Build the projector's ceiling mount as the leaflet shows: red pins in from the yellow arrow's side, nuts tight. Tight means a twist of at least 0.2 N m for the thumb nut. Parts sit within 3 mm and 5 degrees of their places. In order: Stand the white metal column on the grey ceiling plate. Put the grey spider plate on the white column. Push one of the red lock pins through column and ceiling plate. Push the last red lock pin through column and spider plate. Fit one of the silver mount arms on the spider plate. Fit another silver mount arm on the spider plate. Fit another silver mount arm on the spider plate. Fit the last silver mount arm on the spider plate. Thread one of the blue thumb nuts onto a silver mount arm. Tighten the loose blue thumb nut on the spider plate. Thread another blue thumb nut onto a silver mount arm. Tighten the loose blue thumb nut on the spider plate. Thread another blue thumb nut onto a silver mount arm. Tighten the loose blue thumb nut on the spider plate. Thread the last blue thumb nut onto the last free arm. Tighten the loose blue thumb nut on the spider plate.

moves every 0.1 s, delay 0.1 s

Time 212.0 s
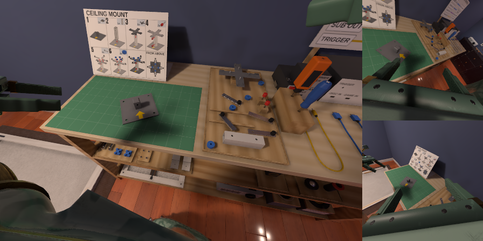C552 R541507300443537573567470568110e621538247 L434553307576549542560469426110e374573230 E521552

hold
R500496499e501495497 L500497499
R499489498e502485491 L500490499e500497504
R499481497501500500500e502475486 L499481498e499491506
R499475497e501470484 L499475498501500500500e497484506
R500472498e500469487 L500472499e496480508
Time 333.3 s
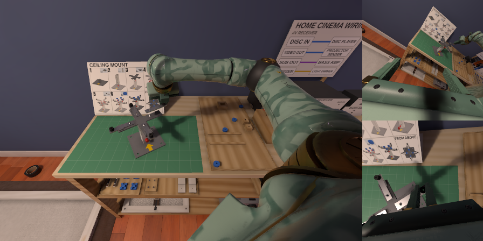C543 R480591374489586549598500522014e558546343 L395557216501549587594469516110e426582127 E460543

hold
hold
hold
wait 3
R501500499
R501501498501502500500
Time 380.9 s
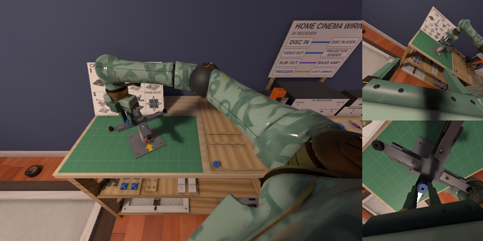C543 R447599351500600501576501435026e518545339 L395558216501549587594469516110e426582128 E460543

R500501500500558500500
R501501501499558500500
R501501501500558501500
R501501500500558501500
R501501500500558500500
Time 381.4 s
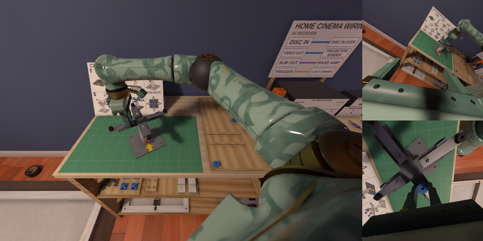C543 R447599351500600501491501400026e518539339 L395558216501549587594469516110e426582128 E460543

R501501500500558500500e498485498
R501501500500558500500
R501501500500558501500
R501501500500558501500
R501501500500558500500
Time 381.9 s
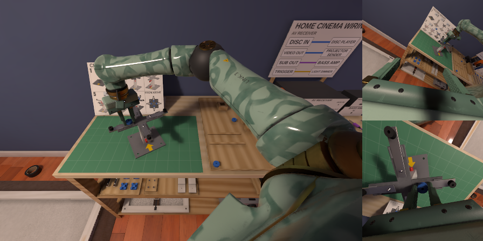C543 R447599351500600500405500470026e517532337 L395558216501549587594469516110e426582128 E460543

R501501500500558500500
R501501500500558500500e496483494
R501501500500558500500
R501501500500557500500
R501501500500549500500
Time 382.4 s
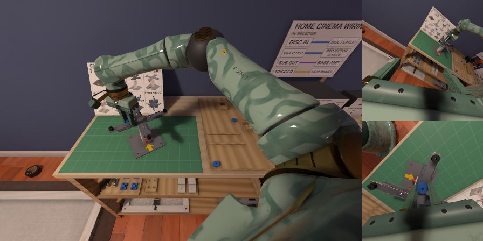C543 R447599352500600500421500561026e515525335 L395558216501549587594469516110e426582128 E460543

R501500500500538500500
R501500500501522500500
hold
R501500500500501500500
hold
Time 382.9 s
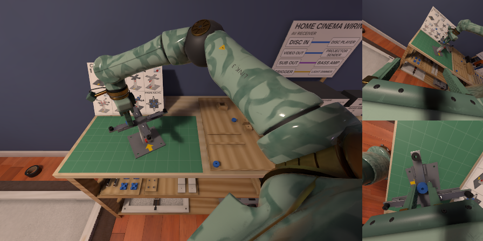C543 R447599351500600500448500585026e514522334 L395558216501549587594469516110e427582128 E460543

R501500501500500500511
hold
hold
R500500499
R500500499500497500500
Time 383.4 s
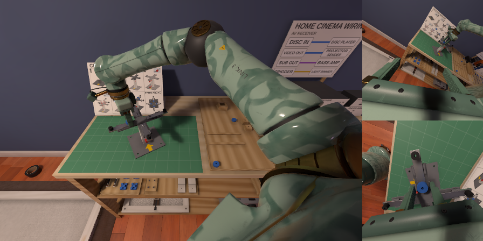C543 R447599352500600500448500585037e514522334 L395558216501549587594469516110e426582128 E460543

R500499499500485500500
R500499500500471500500
R500500500500456500500
R500500500500447499500
R500500500501443499500
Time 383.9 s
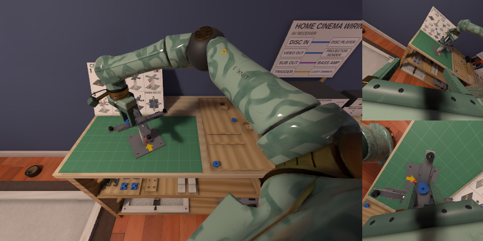C543 R447599352500600500405500531037e516527336 L395558216501549587594469516110e426582128 E460543

R500500500500442500500e504511504
R500500499500442500500
R500499499500442499500
R501500499500442499500
R501500500500442500500
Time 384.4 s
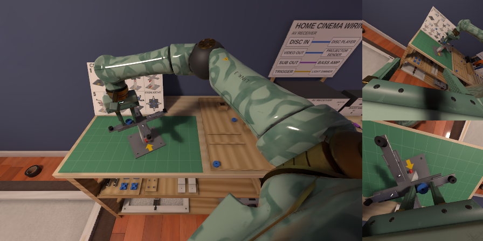C543 R447599351500600500427500432037e517533338 L395558216501549587594469516110e426582128 E460543

R500500500500442500500
R500500500500441499500
R500500500501442499500e499511501
R500500500501442500500
R501499499500442500500
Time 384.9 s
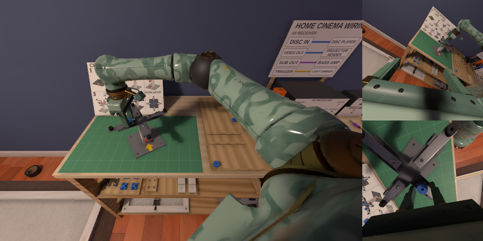C543 R447599351500600501515501401037e518540339 L395558216501549587594469516110e426582128 E460543

R501500499500442499500
R500500500500442499500
R499500500500442500500
R500500499500442500500e500509499
R501500499501442500500
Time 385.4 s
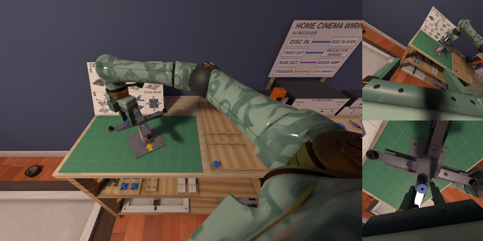C543 R447599351500600500594500465037e518547338 L395558216501549587594469516110e426582128 E460543

R500499500501442500500
R500500500500442499500
R500499500500442499500
R500500499500444500500
R500500499500451500500
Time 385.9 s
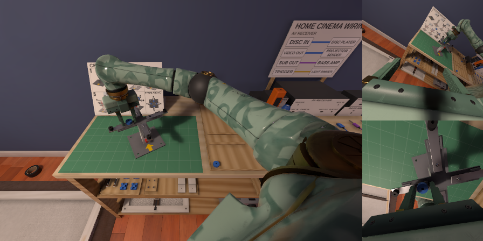C543 R447599351500600500576500565037e517553338 L395558216501549587594469516110e426582128 E460543

R500500500501461500463
R500500500501478500500
R500499500500492500500
hold
hold
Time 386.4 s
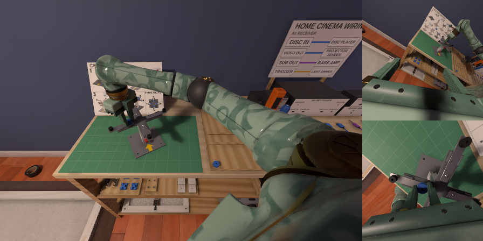C543 R447600351500600500547500588024e517555337 L395558216501549587594469516110e426582128 E460543

hold
hold
hold
R501498500
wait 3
R501499499500515500500
R501499499500531500500
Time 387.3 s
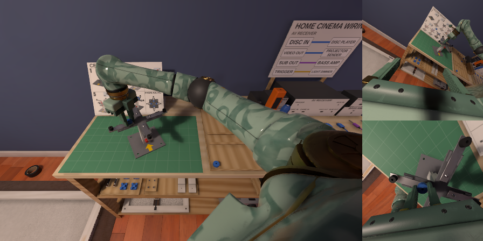C543 R447599351500600500554500584024e517555337 L395558216501549587594469516110e426582128 E460543

R500499500500545500500
R500499500500553500500
R501499500500557500500
R501499499500558501500
R501499499500558501500
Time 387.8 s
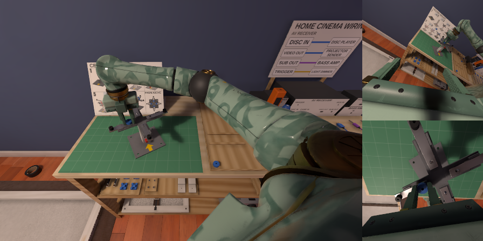C543 R447599351500600500600500505024e518549338 L395558216501549587594469516110e426582128 E460543

R501499500500558500500
R500499500500559500500
R500499500500558500500
R501499500500558500500e500484500
R501499500500558500500
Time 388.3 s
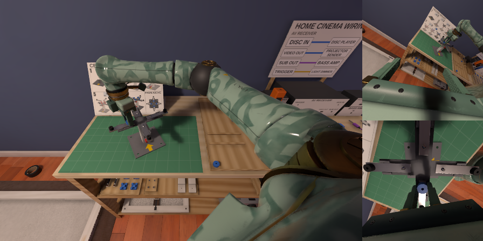C543 R447599351500600501552501415024e518543339 L395558216501549587594469516110e426582128 E460543

R501499500500558500500
R501499500500558500500
R501499500500559501500
R501499500500557501500
R501499500500549500500
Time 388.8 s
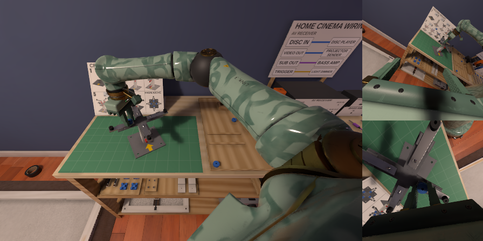C543 R447599351500600500451500413024e518536338 L395558216501549587594469516110e426582128 E460543

R500499500500540500500
R500499500500534500500
R501499500500530500500
R501499500500526500500
R501499500501524500500e498490498
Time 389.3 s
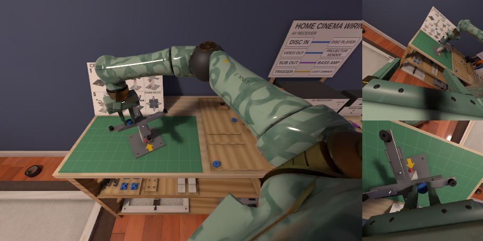C543 R447599351500600500409500458024e518533338 L395558216501549587594469516110e426582128 E460543

R501499500501522500500
R501499500500520500500
R501499500500518499500
R501499499500517499500
R501499499501515500500
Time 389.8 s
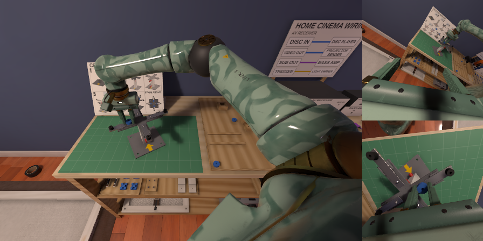C543 R447599351500600500400500493024e517529337 L395558216501549587594469516110e426582127 E460543

R501499500501514500500
R501499500500515500500
R501499500500514499500
R501499499500511499500
R501499499500507500500
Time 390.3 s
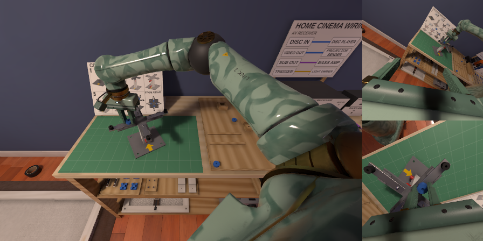C543 R447599351500600501401500517024e517528336 L395558216501549587594469516110e426582127 E460543

R501499499500505500500
R501499499500505500500
R501499499500505499500
R501499499500505499500
R501499500500500500500
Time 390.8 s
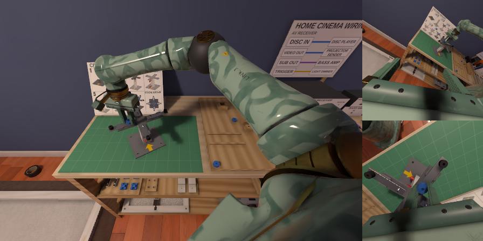C543 R447599351500600501403500525024e516527336 L395558216501549587594469516110e426582127 E460543

hold
hold
hold
hold
R500499499500504500500
R500499499500509500500
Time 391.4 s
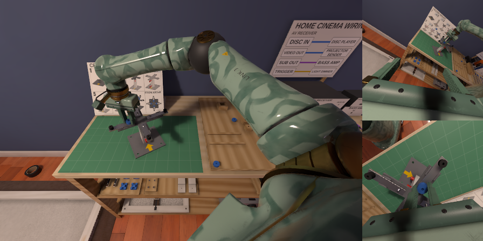C543 R447599351499600500403499525024e516527336 L395558216501549587594469516110e426582128 E460543

R501499499500512500500
R501499499500512500500
R501499500500508500500
hold
hold
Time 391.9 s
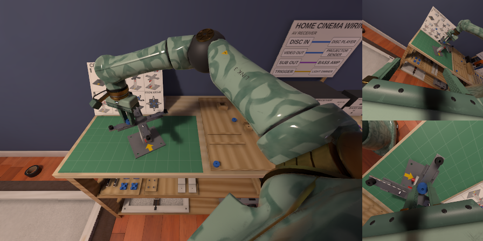C543 R447599351499600500408499538024e516527336 L395558216501549587594469516110e426582127 E460543

R501499499500496500500
R501499499500492500500
R501499500501493500500
hold
hold
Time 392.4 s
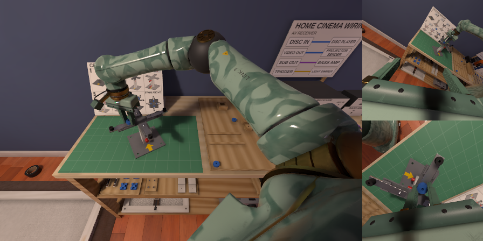C543 R447599351500600500405499531024e516527336 L395558216501549587594469516110e426582128 E460543

R500499500500500500515
hold
hold
R500500500
hold
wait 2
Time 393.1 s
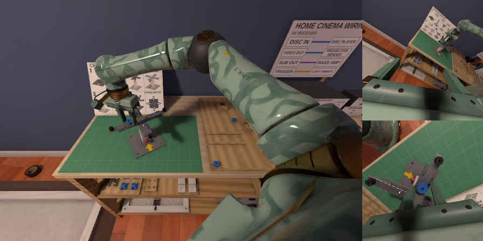C543 R447599351500600500405500531039e516527336 L395558216501549587594469516110e426582128 E460543

R501494500
R502488500501499500500
R511482503503498503500
R522482507505496505500
R539492513509493508500
R552504517513489509500
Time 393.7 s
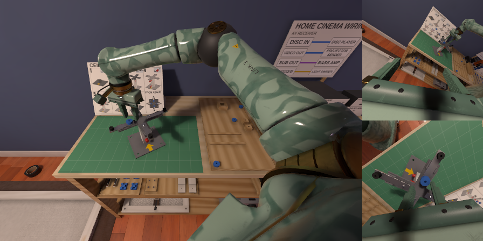C543 R456593355492599508404490525039e531522340 L395558216501549587594469516110e426582128 E460543

R559511519515486508500
R561512520516484505500
R563513519517483501500
R564512519517483497500
R564512519516483492500e559517486
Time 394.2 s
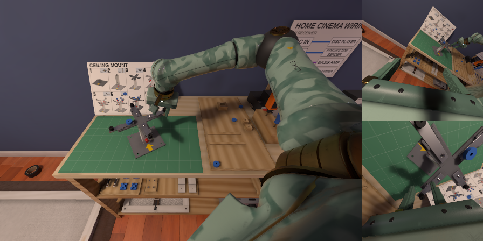C543 R485598364479593531402480494039e570530340 L395558216501549587594469516110e426582128 E460543

R564513519514482488500
R565513519511482485500
R566514519507482483500
R566514520503482482500
R566514521499483481500
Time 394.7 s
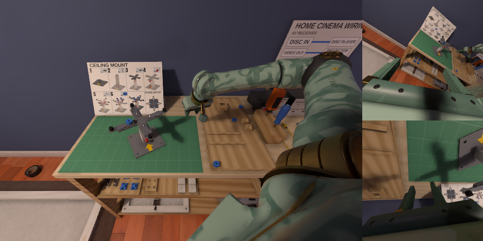C543 R520605373488589543409507460039e596540328 L395558216501549587594469516110e426582128 E460543

R566514522494483482500
R565514522490483484500
R563514523487483488500
R562514523485484491500
R560513522483485494500
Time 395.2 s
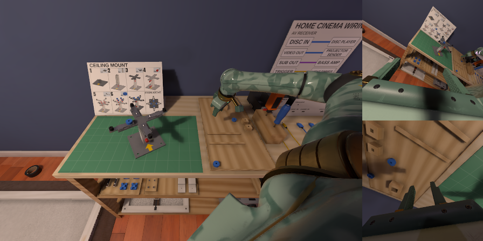C543 R557613386501597524433518428039e604545320 L395558216501549587594469516110e426582128 E460543

R555513520483487497500
R542517516486490500500
R528522511489494501500
R514520506494497500500
R505514502
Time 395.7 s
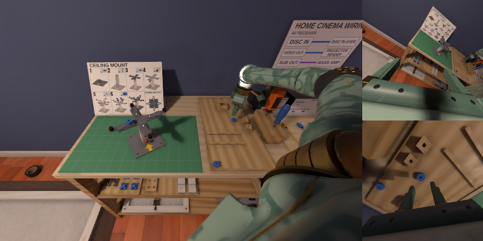C543 R577622392499600500445500417039e596544327 L395558216501549587594469516110e426582127 E460543

R501507500
R500502500
hold
hold
hold
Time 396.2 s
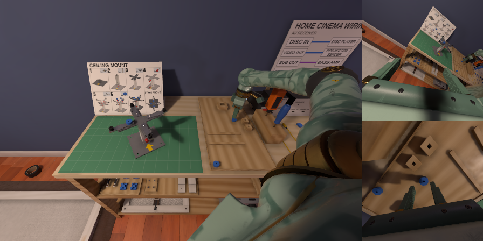C543 R577625393500600500445500416039e596544328 L395558216501549587594469516110e426582128 E460543

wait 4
R500500500
hold
hold
hold
R500504498
R500508497
R501514497
R501518497
